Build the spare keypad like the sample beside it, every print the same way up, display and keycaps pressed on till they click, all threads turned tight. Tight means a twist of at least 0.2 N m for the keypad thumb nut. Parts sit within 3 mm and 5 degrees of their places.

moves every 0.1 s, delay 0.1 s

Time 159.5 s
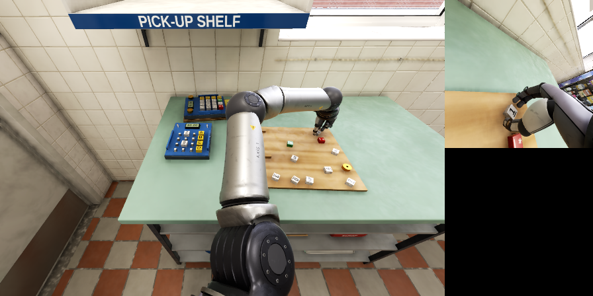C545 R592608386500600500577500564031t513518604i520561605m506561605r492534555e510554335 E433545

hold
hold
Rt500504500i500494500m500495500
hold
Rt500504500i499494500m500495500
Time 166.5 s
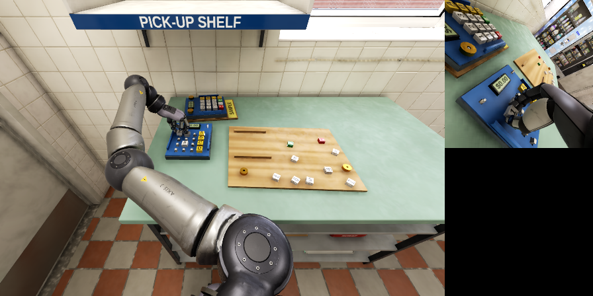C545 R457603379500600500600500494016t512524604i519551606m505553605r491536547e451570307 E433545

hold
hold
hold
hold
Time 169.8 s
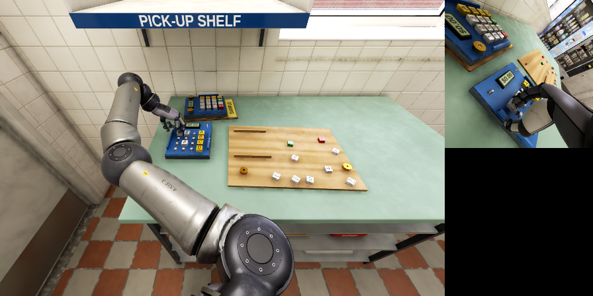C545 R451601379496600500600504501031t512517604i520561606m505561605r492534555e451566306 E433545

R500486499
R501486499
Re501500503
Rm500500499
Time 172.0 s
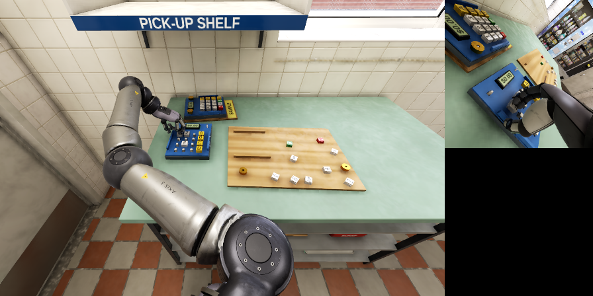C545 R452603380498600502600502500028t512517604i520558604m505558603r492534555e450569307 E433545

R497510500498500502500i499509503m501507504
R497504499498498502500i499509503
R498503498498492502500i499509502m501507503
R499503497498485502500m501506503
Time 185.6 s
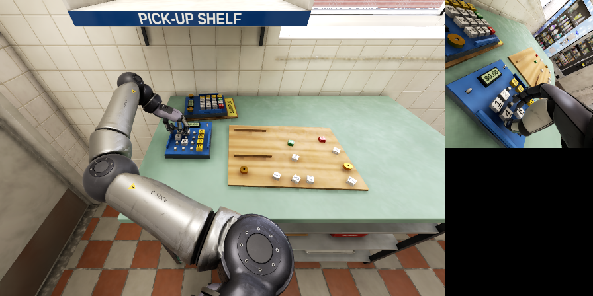C545 R455598372499600500600501498030t512518604i520561605m505561605r491534555e446567298 E433545

R488508498
R495511498
R498514498
R500515499
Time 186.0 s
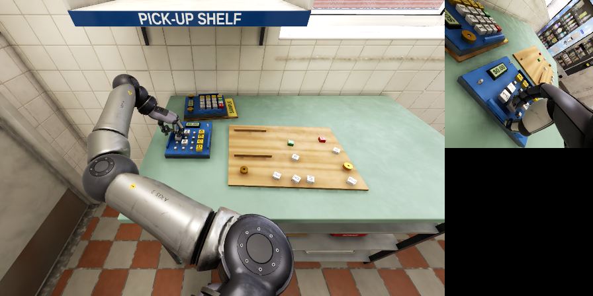C545 R452601371497600500600503500030t512518604i520561605m505561605r491534555e446567298 E433545

R499519499500500501500
R499518499
R498518499i500502501
Rm500503502
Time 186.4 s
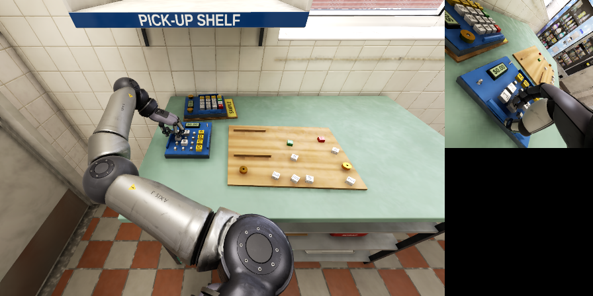C545 R452602372498600502600502500028t512518604i520559604m505559604r491534555e445568298 E433545

Ri500504502m500504502
Ri500505502m500505503
Rm500506503
R496516500i499506503
R496510500i499507503m500507504
R497504499497499502500e500502498
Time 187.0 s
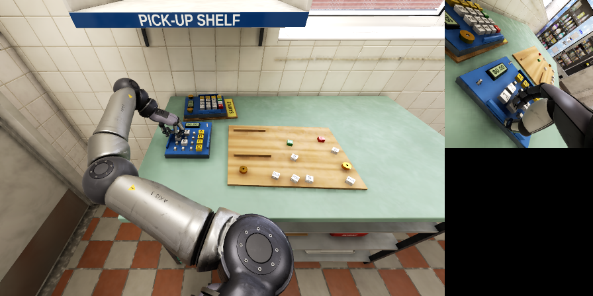C545 R452602372498600502600502500028t512518604i520558604m505559604r491534555e445568298 E433545

R498503498497492502500i499507502m500507503e496502493
R499504497498485502500
R500504496499482502500
R501502496499483502500
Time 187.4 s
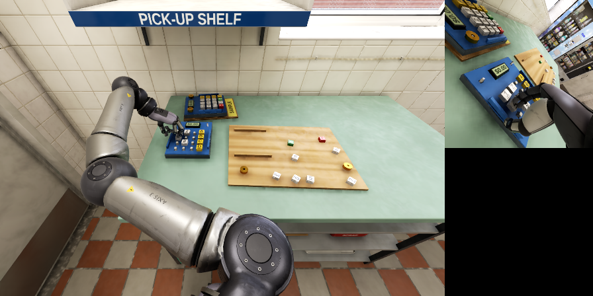C545 R451601371497600500600503509031t512518604i519563607m505562606r491534555e444568294 E433545

R501495497499488501500i500503500
R501487498i500502499
R501485499m500504500
R501487498i501497499m500498499
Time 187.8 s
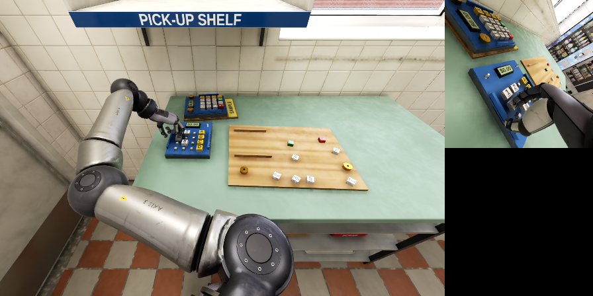C545 R452600370497600499598503521034t512518604i519565606m505565607r491534555e444567291 E433545

Ri501496499m500496498
Rm500496499
hold
hold
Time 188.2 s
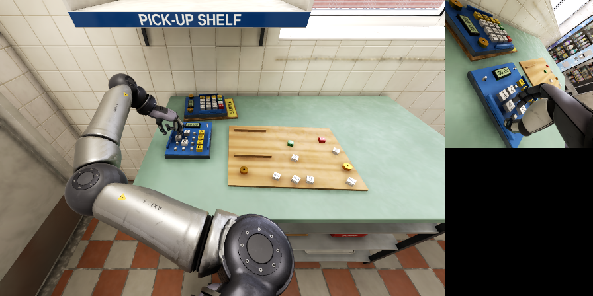C545 R452597370496600499598504522031t512518604i520561605m505562606r491534555e444566291 E433545

R507494496
R515489494
R531488490500503500500e498497491
R547490486500506500500e497500489
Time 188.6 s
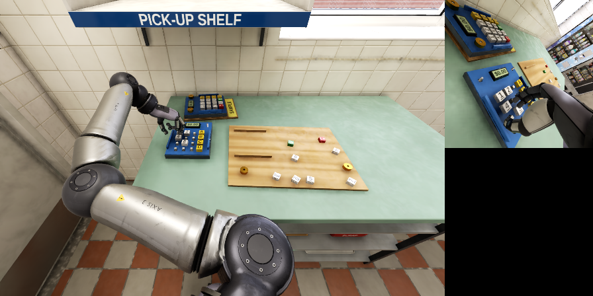C545 R454596369496600499598504522031t512518604i520561605m505561606r491534555e444565290 E433545

R563494485500509499500
R574496486500511499500
R581498487500512499500
R585499489500512499500e506496515
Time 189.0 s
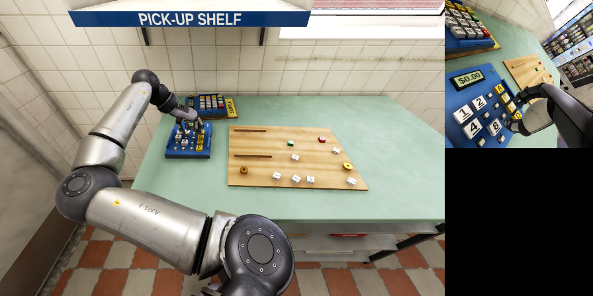C545 R473594366496600499599504513031t512518604i520561605m505561606r491534555e443564288 E433545

R586499488500512499500e508498520
R586499487500512498500e511498526
R585499483500512498500e513495527
R584499479500512498500e515493528
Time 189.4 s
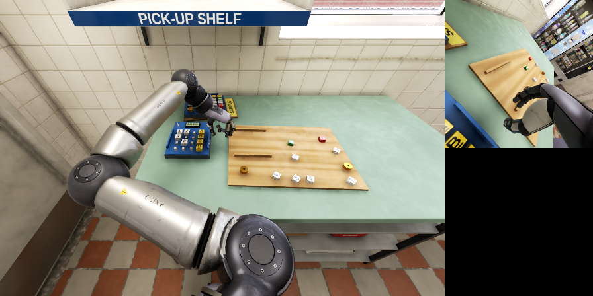C545 R502593362497600500600503498031t512518604i520561605m505561606r491534555e446562295 E433545

R584500472500513499500e516492528
R583500465500513499500e518490528
R582500457500513499500e520488528
R581499451500512498500e524487529
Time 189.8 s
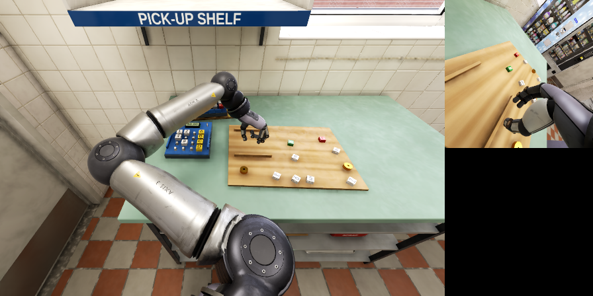C545 R528593353498600500599502485031t512518604i520561605m505561606r491534555e451559304 E433545

R580499447500512498500e528484530
R578501445500512498500e535483533
R571504447500511499500e537483532
R561508452500510499500
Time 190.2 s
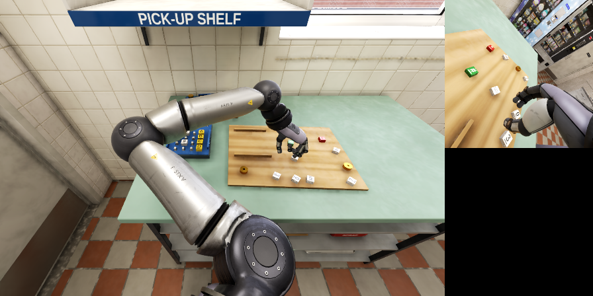C545 R550593340499600500596501474031t512518604i520561605m505561606r491534555e458555311 E433545

R544513463
R527516475500504499500
R513514485
R505508493499501499500
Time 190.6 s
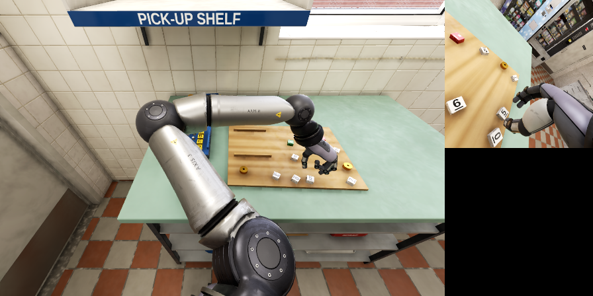C545 R564597329499600500594501467031t512518604i520561605m505561606r491534555e467551319 E433545

hold
hold
hold
hold
hold
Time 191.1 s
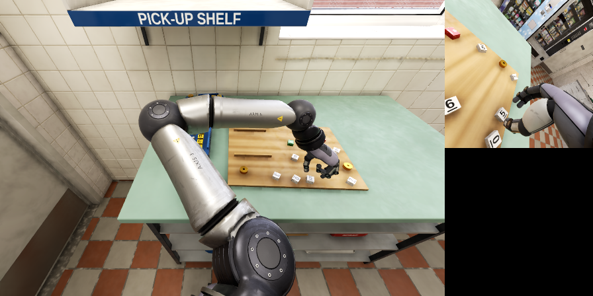C545 R565599328500600500594500466031t512518604i520561605m505561606r491534555e468551320 E433545

hold
R499500500
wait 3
R500508499
R500516500
R500522499
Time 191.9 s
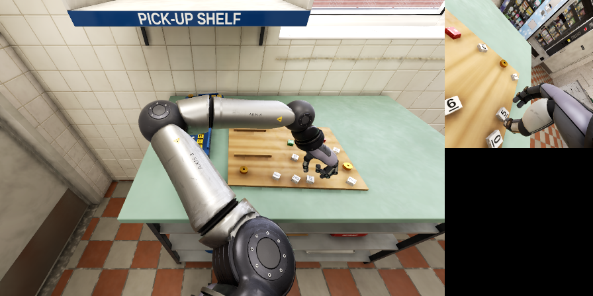C545 R564600328500600500594500466031t512518604i520561605m505561606r491534555e468551320 E433545

R499522500
R499516499
hold
hold
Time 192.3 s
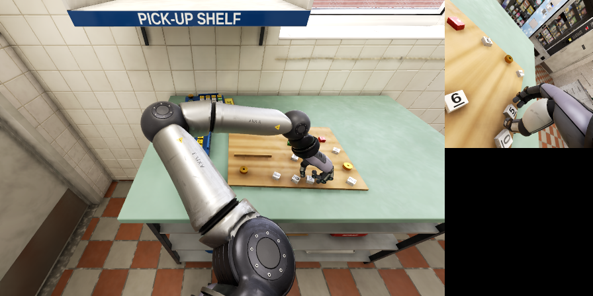C545 R564606328500600499594500466031t512518604i520561605m505561606r491534555e469552321 E433545

R500501499
hold
hold
Rt501503500i500497500m500495499
Rt501504500i500496500m500494499
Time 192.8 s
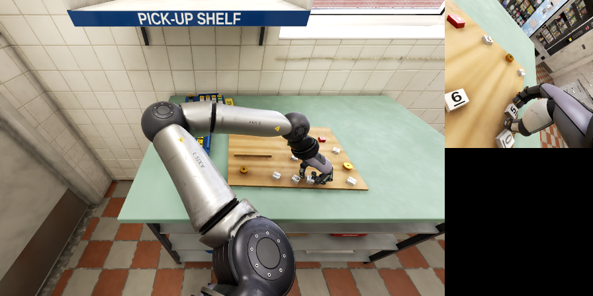C545 R564607328500600500594500466030t512518604i520561605m505561606r491534555e469552321 E433545

Rt500504500i500496500
Rt500504500i500496500m500496500
Rt500504500i500496500m500496500
Rt500504500i500496500
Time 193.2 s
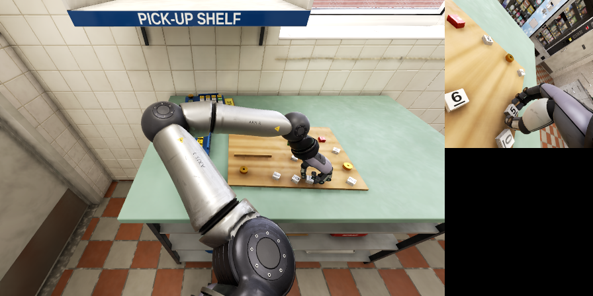C545 R564607328500600500594500466020t513523604i520556605m505555605r491534555e469552321 E433545

Rt500502500i499500500m500499500
Rt500506498i499499499m500498499r500500499
Rt501510497i499496499m500496498r500500497
Rt501510497
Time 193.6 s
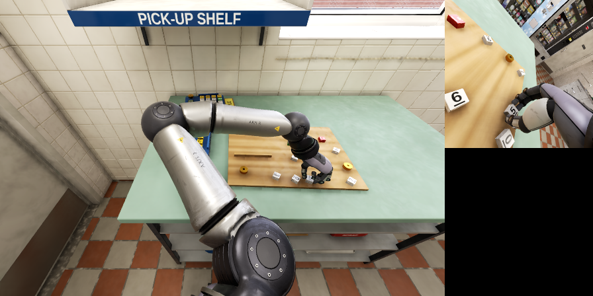C545 R564607328500600500594500466017t513525604i520555605m505554605r491534555e469552321 E433545

R499497499i499494499m500495498
R499489499t500509497r500500498
R498479500501499500500m500494498r500500498
R489466504501498500500r500500498
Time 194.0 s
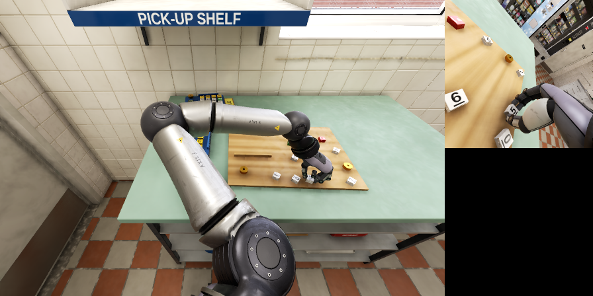C545 R564606328500600500594500466016t513525604i519554605m505553605r491534552e469552320 E433545

R477457509500496500500r500501498
R457456518500495500500e468507474
R440461525500494500500t501510498i500496499r500501498e460514466
R428469530500494500500e459519462
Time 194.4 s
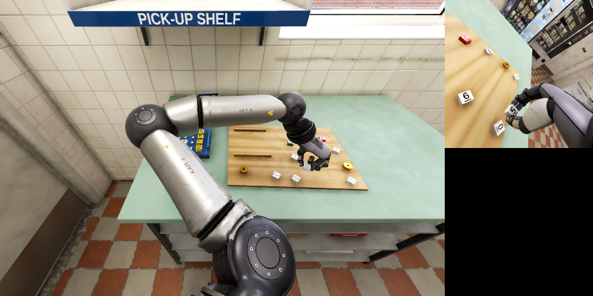C545 R554592333500600500596500471016t512525604i519554605m506553605r491535549e460553313 E433545

R422475533500493500500e462520460
R420479533500493500500m499495498r500501499
R419482534500493500500
R419486534500493501500
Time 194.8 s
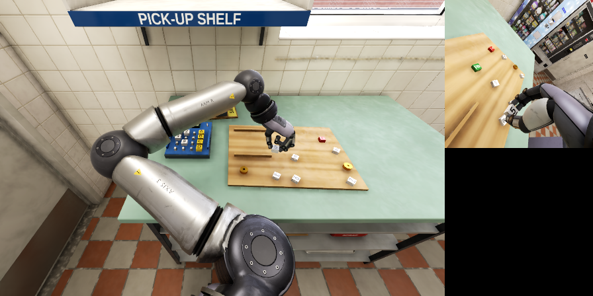C545 R534586342501600500597499477016t513525604i520554605m505553605r491535548e451557304 E433545

R419490534500493501500e485512476
R419495534500493501500e489512482
R419501534500493501500e492513488
R419507534500493501500e494512491
